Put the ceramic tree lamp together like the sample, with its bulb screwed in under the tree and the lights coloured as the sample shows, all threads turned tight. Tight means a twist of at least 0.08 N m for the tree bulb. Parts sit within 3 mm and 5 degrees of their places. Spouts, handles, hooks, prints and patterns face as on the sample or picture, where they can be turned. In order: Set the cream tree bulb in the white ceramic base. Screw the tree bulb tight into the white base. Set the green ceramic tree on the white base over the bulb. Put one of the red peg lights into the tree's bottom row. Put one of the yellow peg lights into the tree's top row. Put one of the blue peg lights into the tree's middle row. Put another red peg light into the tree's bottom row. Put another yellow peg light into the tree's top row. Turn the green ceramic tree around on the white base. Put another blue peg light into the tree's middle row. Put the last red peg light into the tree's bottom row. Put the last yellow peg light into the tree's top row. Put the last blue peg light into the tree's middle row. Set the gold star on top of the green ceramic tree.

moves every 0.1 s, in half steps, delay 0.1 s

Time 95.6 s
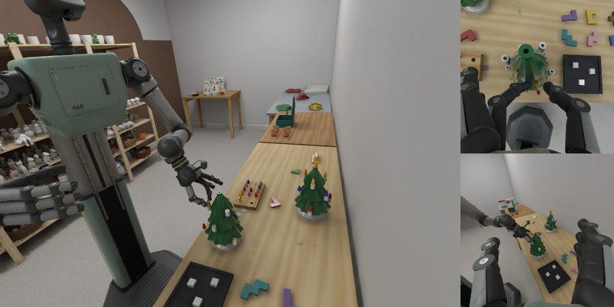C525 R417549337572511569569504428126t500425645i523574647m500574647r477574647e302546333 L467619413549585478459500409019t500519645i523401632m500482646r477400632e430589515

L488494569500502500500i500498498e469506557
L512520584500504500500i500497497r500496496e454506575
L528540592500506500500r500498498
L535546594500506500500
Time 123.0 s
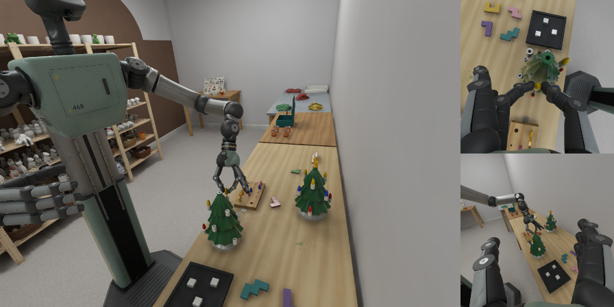C525 R417549337572511569569504428126t500425645i523574647m500574647r477574647e302546333 L488618424487584447403500524008t500514644i523414642m500489646r477422645e462558526

L499508502
L499510502
L499510502
L499510502
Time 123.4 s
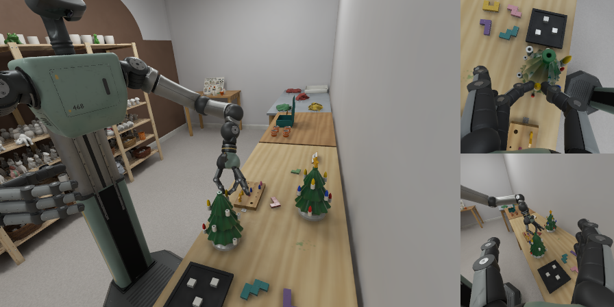C525 R417549337571511569569504428126t500425645i523574647m500574647r477574647e302546333 L488620424487584447403500524008t500514644i523414642m500489646r477422645e462559526

hold
hold
hold
Lt500496499i500499499m500506498
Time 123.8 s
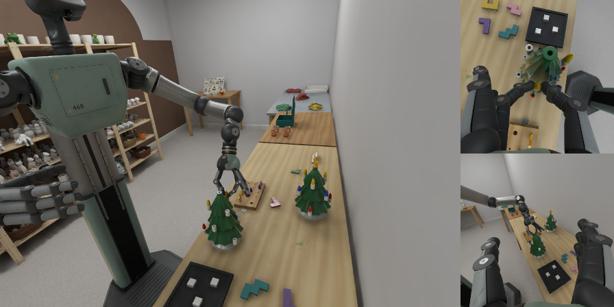C525 R417549337572511569569504428126t500425645i523574647m500574647r477574647e302546333 L488622424487584447403500524008t500514644i523414642m500489646r477422645e462559526

Lt500501500i500499500m500501500
Lm500499500
hold
Lt500501500m500499500
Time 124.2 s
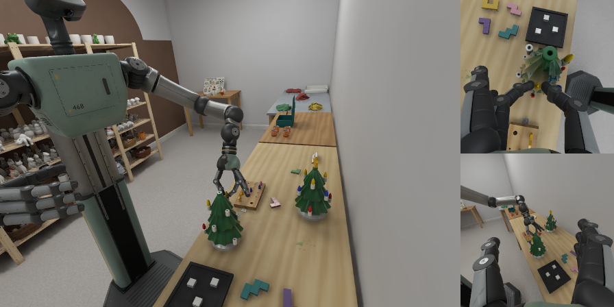C525 R417549337572511569569504428126t500425645i523574647m500574647r477574647e302546333 L488622424487584447403500524011t500516645i523414642m500487647r477422645e462559526

Lm500498500r500498499
Lt500504500m500496500
Li500499500
Lt500502500i500492495r500488494
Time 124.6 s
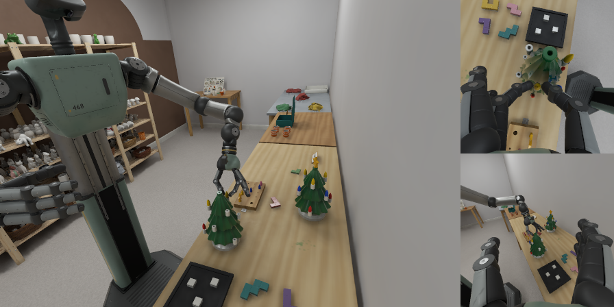C525 R417549337572511569569504428126t500425645i523574647m500574647r477574647e302546333 L488622424487584447403500524017t500518645i523413641m500484647r477421645e462559526

Lt500501500i500491493r500486492
L500494508i500490493m500499500r500483489
L503482520t500501500i500493495r500487490
L505470530500502500500
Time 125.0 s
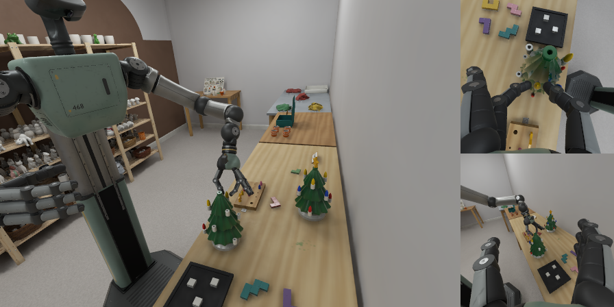C525 R417549337571511569569504428126t500425645i523574647m500574647r477574647e302546333 L488620425487584447403500524019t500519645i523405636m500482647r477402634e462558527

L508460535500506500500i500496497r500496496
L506462523498516500500i500495495r500496496e521462503
L503474505498528500500i500495495r500496496e530456480
L502484489499534502500e533460457
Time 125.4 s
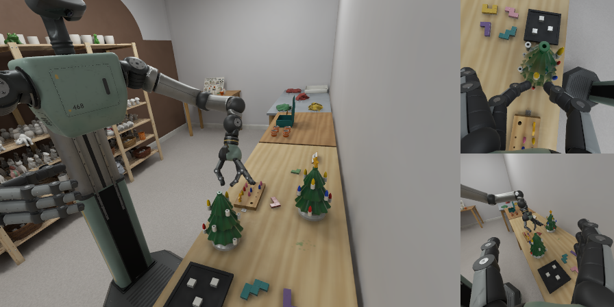C525 R417549337572512569569504428126t500425645i523574647m500574647r477574647e302545333 L490613430481584449406500535020t500520645i523402633m500482647r477402633e465551529

L500486482499536502500i500498498e530462447
L499486478496536501500t500503500m500496500r500494494e530460443
L497486480496536501500t500505500i500495496m500494500e526460438
L496486483499536502500t500505500r500496496e524456428
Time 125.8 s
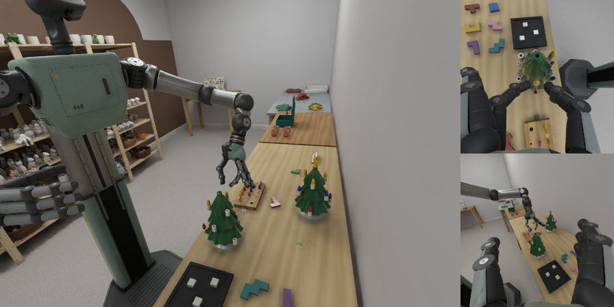C525 R417549337572511569569504428126t500425645i523574647m500574647r477574647e302546333 L490610425466582454419500559025t500522645i523403634m500479647r477401633e471543518

L496486484499536502500r500496496e522452423
L496488484498536500500e517454418
L498488482498536500500r500496496e510450407
L495488481499536502500e502448390
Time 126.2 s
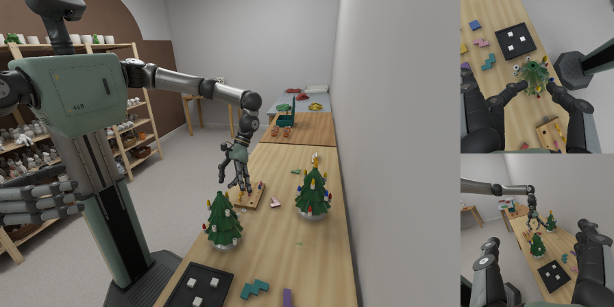C525 R417549337572512569569504428126t500425645i523574647m500574647r477574647e302545333 L489608421454581464438500579031t500525645i523399630m500476647r477402633e475533501

L493488481499536502500e491450379
L492490483499534502500e477452372
L495490489500526502500r500496496e469460380
L496492491500522500500e462476394
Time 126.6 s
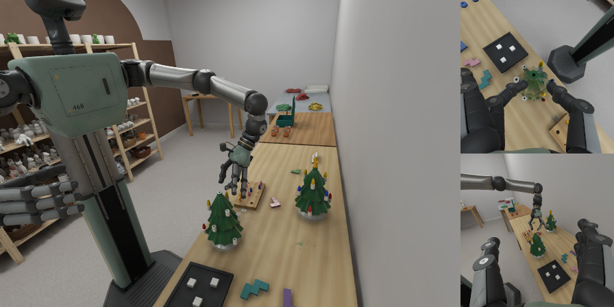C525 R417549337572511569569504428126t500425645i523574647m500574647r477574647e302545333 L489605417444579475458499591031t500525645i523398630m500476647r477402633e471523477

L492494492500522500500
L486498491498522500500r500494494
L478504493500520502500e483488473
L472514496500512502500r500496496e499494496
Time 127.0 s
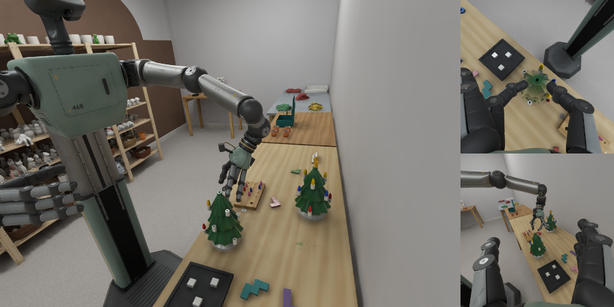C525 R417549337571511569569504428126t500425645i523574647m500574647r477574647e302546333 L487605414441579484474500596031t500525645i523398630m500476647r477401633e466519465

L475514500r500496496e504500509
L486510503e504504507
L493502504r500496496
hold
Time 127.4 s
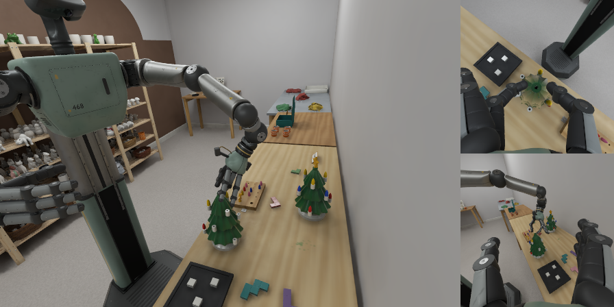C525 R417549337571511569569504428126t500425645i523574647m500574647r477574647e302546333 L484607413440579485475500597031t500525645i523398630m500476647r477402633e467519467

hold
hold
Lr500496496
L496500507
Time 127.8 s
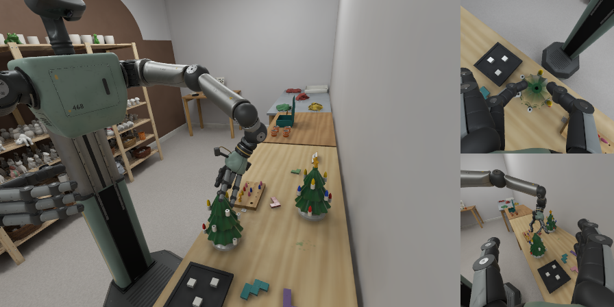C525 R417549337572511569569504428126t500425645i523574647m500574647r477574647e302546333 L484607413440579485475500597031t500525645i523398630m500476647r477402633e467519467

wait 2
Lr500494494
hold
Lr500496496
L499504504r500496496
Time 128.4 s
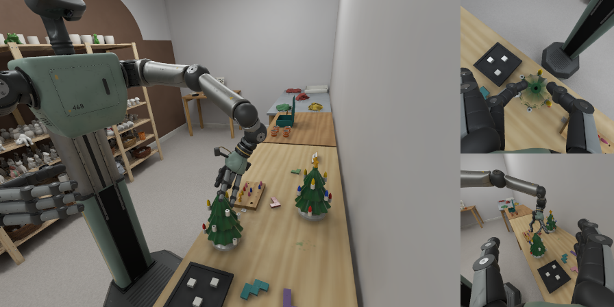C525 R417549337571511569569504428126t500425645i523574647m500574647r477574647e302546333 L483607413440579485475500597031t500525645i523398630m500476647r477401632e467519467

L501514504
L501518504r500496496
L499516504
L497514503
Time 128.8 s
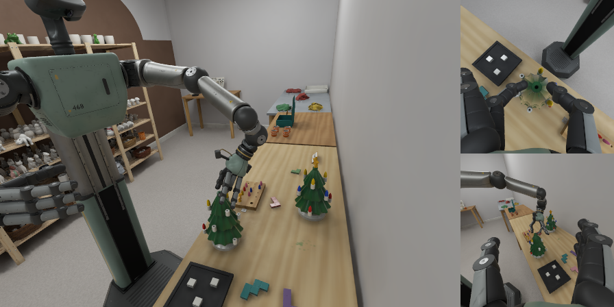C525 R417549337572511569569504428126t500425645i523574647m500574647r477574647e302546333 L484610413440579485475500597031t500525645i523398630m500476647r477402633e466522465

L497508505
L497502505r500496496
hold
Lt500497500m500503500
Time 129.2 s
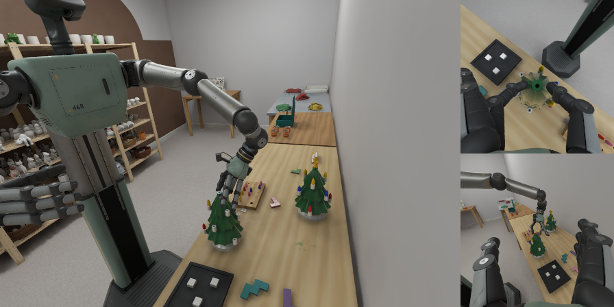C525 R417549337572511569569504428126t500425645i523574647m500574647r477574647e302546333 L484612413440579485475500597031t500525645i523398630m500476647r477402633e466523465

Lt500495500m500505500
Lt500495500m500505500
Lt500495500m500505500r500495496
Lt500495500m500505500
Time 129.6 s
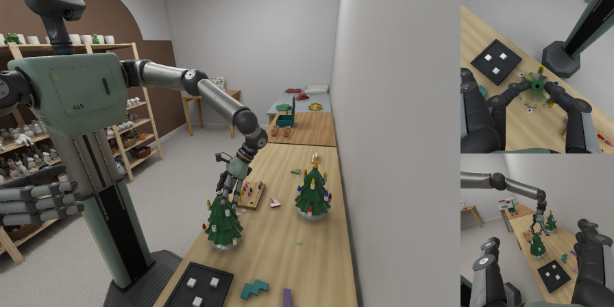C525 R417549337571511569569504428126t500425645i523574647m500574647r477574647e302546333 L484612413440579485475500597021t500520645i523398630m500481647r477402633e466523465

Lt500495500m500505500
Lt500495500m500505500
Lt500498499m500504498
Lt500490496i500501501m500517493r500501501
Lt500481491i500504504m500528485r500504503
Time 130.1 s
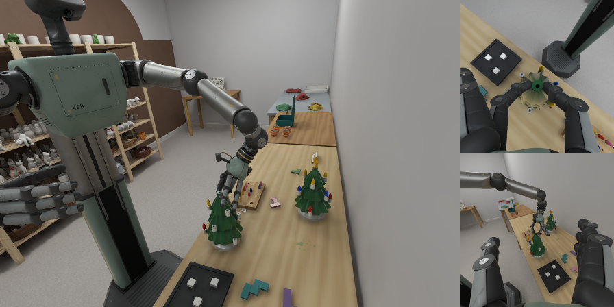C525 R417549337571511569569504428126t500425645i523574647m500574647r477574647e302546333 L484612413440579485475500597015t500517645i523398630m500485647r477398630e466523465

Lt500477489i500507506m500532482r500507506
Lt500478489i500507506r500507505
L497496505t500477489i500507505m500532482r500506505
Li500506504r500507505
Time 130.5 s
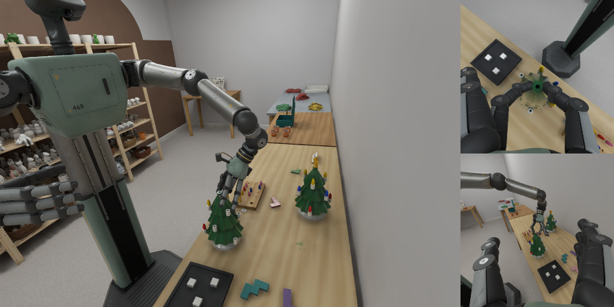C525 R417549337572511569569504428126t500425645i523574647m500574647r477574647e302546333 L484612413440579485475500597012t500516644i523405636m500486646r477406636e466523465

Lt500478489i500505503r500507504
Li500506504r500504503
Li500506504r500504502
Li500506503r500504502
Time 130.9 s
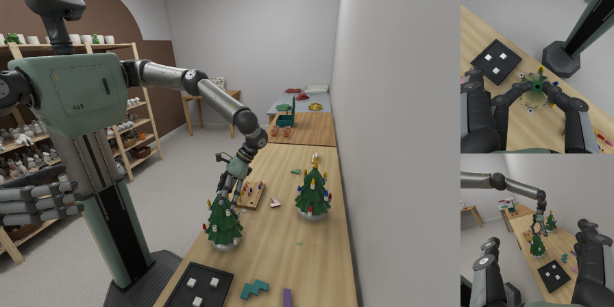C525 R417549337572511569569504428126t500425645i523574647m500574647r477574647e302546333 L484612413440579485475500597012t500516644i523412641m500486646r477412640e466523465

Li500502501r500502501
L497494505i500501500r500504502
Li500503501r500504502
hold
Li500504502r500503501
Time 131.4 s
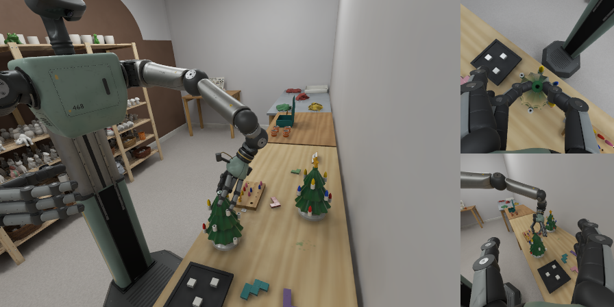C525 R417549337571511569569504428126t500425645i523574647m500574647r477574647e302546333 L484612413440579485475500597012t500516644i523420644m500486646r477420644e466523465

hold
Li500503501r500503501
L497490505
L497486505
L497482505500496500500
L495480505500494500500
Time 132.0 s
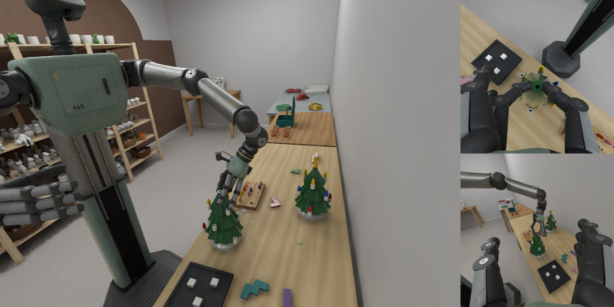C525 R417549337571511569569504428126t500425645i523574647m500574647r477574647e302546333 L484611413440579485475500597012t500516644i523423645m500486646r477422645e466521466

L496480507500490500500e515488527
L496482507500484500500e521492542
L496486507500478500500
L496492509500474502500
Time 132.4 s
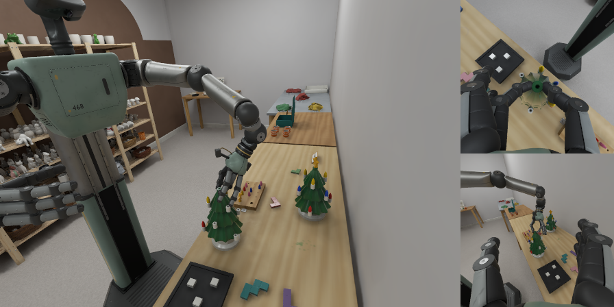C525 R417549337571511569569504428126t500425645i523574647m500574647r477574647e302545333 L484608413442579479466500594012t500516644i523423645m500486646r477422645e471520476

L496494509500470502500
L496494507500468500500
L496494507498464500500
L496494507498462500500
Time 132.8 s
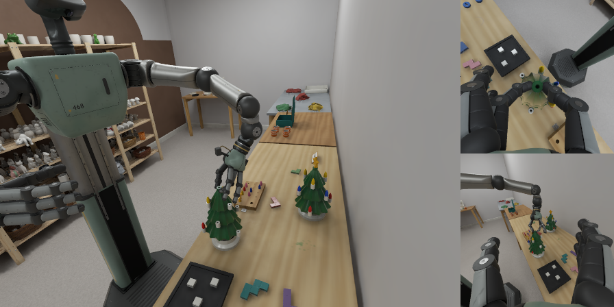C525 R417549337571511569569504428126t500425645i523574647m500574647r477574647e302545333 L484608414448579467445499584012t500516644i523423645m500486646r477422645e476526495

L496494507500462500500
L497496505500464500500
L497496505498464500500
L497496505498462500500
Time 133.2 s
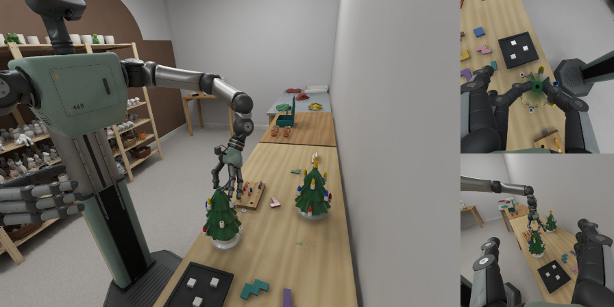C525 R417549337571511569569504428126t500425645i523574647m500574647r477574647e302545333 L483608414459579454424499565012t500516644i523423645m500486646r477422645e475532512

L495494505500462500500
L495494505500464500500
L495494503498464500500
L495496503498462500500
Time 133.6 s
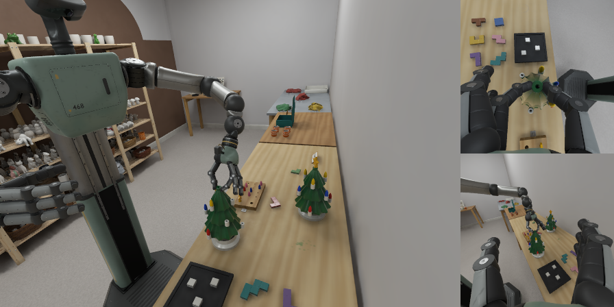C525 R417549337571511569569504428126t500425645i523574647m500574647r477574647e302545333 L483608414474579445409499542012t500516644i523423645m500486646r477422645e473537523

L495496505500464500500
L495496505500464500500
L495496503500462500500
L495496503500462500500
